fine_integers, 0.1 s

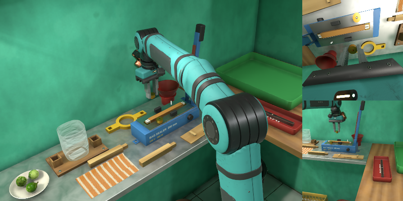R 611 -448 994, 0 0 -100, 34 94 1, 26. Camera 29 486 1656, 45 -72 -53, -87 -49 -7
61084,-44833,99363,5438,30917,76,2599

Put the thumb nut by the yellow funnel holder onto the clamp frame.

58062,-50649,98415,673,31374,-43,2008
